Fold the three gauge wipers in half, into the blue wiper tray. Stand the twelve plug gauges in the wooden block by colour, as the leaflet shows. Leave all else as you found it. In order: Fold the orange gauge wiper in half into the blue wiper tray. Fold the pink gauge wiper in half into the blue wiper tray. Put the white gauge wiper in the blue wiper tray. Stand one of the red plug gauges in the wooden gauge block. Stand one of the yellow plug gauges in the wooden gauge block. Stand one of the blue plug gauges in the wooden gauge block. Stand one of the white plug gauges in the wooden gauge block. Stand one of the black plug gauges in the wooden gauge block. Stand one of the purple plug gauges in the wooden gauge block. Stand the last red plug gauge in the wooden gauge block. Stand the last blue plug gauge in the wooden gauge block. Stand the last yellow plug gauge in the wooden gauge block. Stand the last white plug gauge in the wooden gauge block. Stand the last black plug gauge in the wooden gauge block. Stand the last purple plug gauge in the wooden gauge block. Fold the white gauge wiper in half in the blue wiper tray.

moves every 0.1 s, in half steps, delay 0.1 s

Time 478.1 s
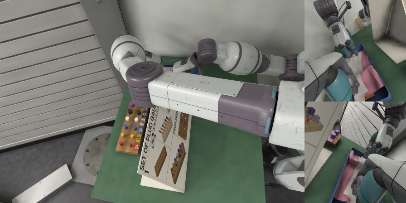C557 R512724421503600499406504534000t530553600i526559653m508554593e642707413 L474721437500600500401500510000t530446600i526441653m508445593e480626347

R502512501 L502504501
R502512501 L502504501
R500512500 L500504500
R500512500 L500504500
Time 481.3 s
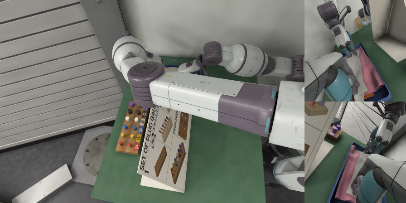C557 R518729422503600499406503534000t530554600i526560654m508554593e650709413 L475723437500600500401500510000t530446600i526441653m508445593e481627348

Rt500501500 L500502500
L500506500
L500508500
L500508500
L500508500
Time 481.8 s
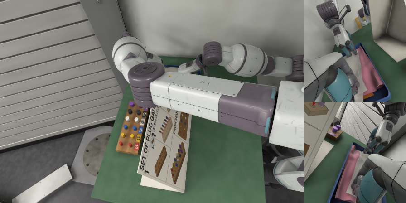C557 R518729422503600499406503534000t530554600i526560654m508554593e650709413 L475724437500600500401500510000t530446600i526441653m508445593e481627348

L500510500
L500508500
L502508501
L502508501
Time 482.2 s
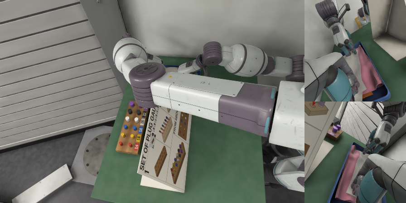C557 R518729422503600499406503534000t530554600i526559654m508554593e650709413 L475725437500600500401500510000t530446600i526441653m508445593e482629349

L500510500
L498508499
L500508500
hold
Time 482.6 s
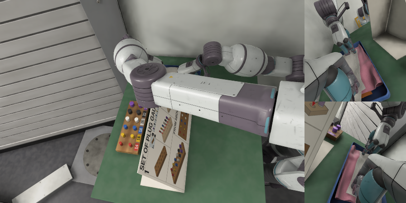C557 R518729422503600499406503534000t530554600i526560654m508554593e650709413 L475727437500600500401500510000t530446600i526441653m508445593e482630349

hold
L500500500
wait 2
L500502500
R500504500 L500504500
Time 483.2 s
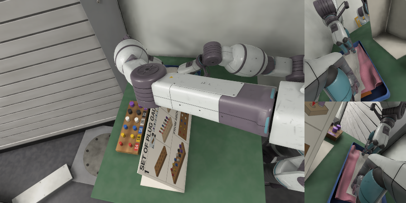C557 R518729422503600499406503534000t530554600i526560654m508554593e650709413 L475728437500600500401500510000t530446600i526441653m508445593e482630349

hold
hold
L499502502i499498501
L496502502
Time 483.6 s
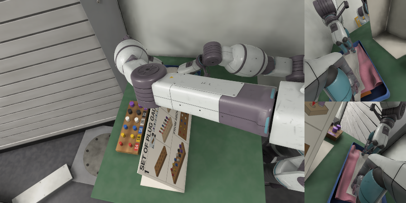C557 R518729422503600499406503534000t530554600i526559654m508554593e650709413 L475728437500600500401500510000t530446600i526441653m508445593e483631350

L495502503i499499500
L492500504
Ri500501500 L492502504
L492500504500500500500i500501500
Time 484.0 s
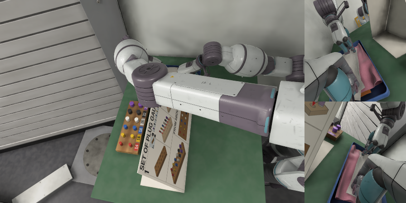C557 R518729422503600499406503534000t530554600i526559654m508554593e650709413 L474728438500600500401500510000t530446600i526439654m508445593e484631351

L492502504i500502500
L492500504
Ri499502500 L492502504
L493500505
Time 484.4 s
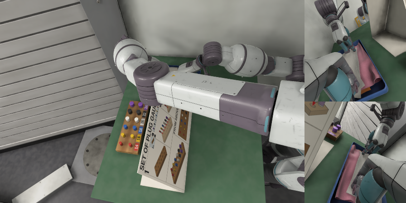C557 R518729422503600499406503534000t530554600i526559653m508554593e650709413 L472728438500600500401500510000t530446600i526440654m508445593e484631352

hold
Ri499503500
L498502499
hold
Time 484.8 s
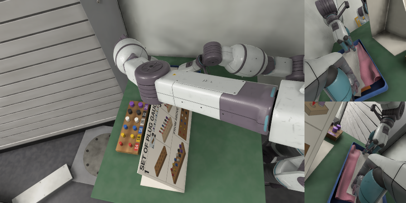C557 R518729422503600499406503534000t530554600i526559653m508554593e650709413 L472728439500600500401500510000t530446600i526441653m508445593e485632353

Ri499503500
Ri499504501
hold
Ri499505501 L499502502i500500499
L498502503
Ri499505501 L495502503i500501499
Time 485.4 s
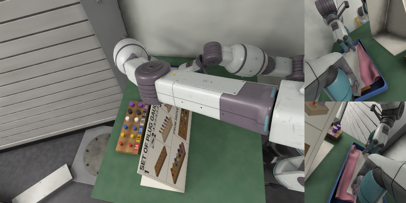C557 R518729422503600499406503534000t530554600i526560654m508554593e650709413 L471728439500600500401500510000t530446600i526441653m508445593e486632354

L495502503
Ri499506501 L495502503i500502500
L493502505i501504499
Ri499507501 L492502504i501506498
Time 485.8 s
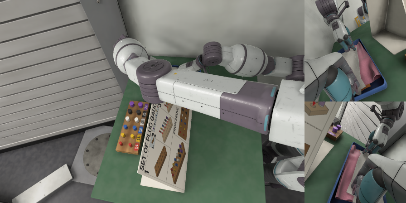C557 R518729422503600499406503534000t530554600i526560654m508554593e650709413 L470729439500600500401500510000t530446600i526441653m508445593e486632355

L493502505i501507497
L493502505i501506497
Ri498507501 L493500505
L492500504i499495502
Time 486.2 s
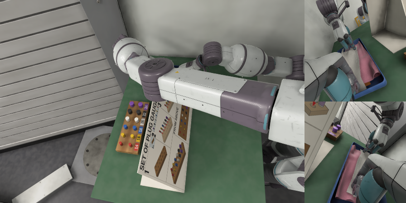C557 R518729422503600499406503534000t530554600i526561654m508554593e650709413 L469729440500600500401500510000t530446600i527449650m508445593e488633357

Ri498507501 L493500505i498492504
Ri498507501 Li499492504
Ri498507501
Ri498508501 Li500499500
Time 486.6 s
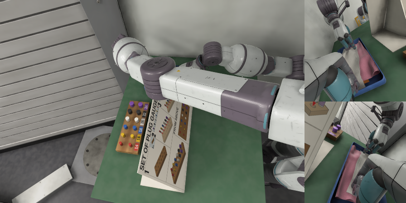C557 R518729422503600499406503534000t530554600i526561654m508554593e650709413 L468729441500600500401500510000t530446600i526440654m508445593e489634358

hold
hold
hold
Li500499501
R499500502 L500496500
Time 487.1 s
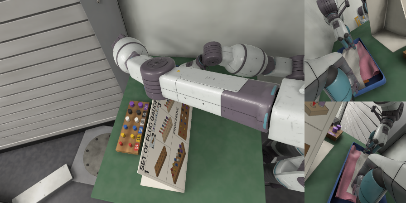C557 R518729422503600499406503534000t530554600i525562654m508554593e650709413 L468729441500600500401500510000t530446600i526441653m508445593e489633358

R496492502 L500490500i500499500
R496482502 L501480498
R498470503 L504472498i500501500e483476486
R506464502i500499500 L505466494501500498500i500502500e478470480
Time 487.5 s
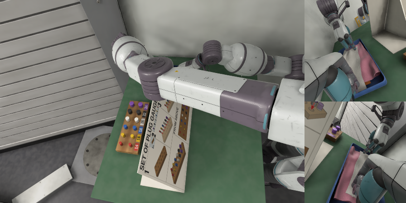C557 R518726422503600499406503534000t530555600i525564655m508554593e648708414 L468725441500600500401500510000t530446600i526440654m508445593e487631356

R515462504500502500500i500498499 L503462490501498498500i500501500
R526468506500504500500i501497499 L501464486
R531468506500506500500i500497499 L501468483498496499500
R532470508500506500500i500497499 L501468483498494499500
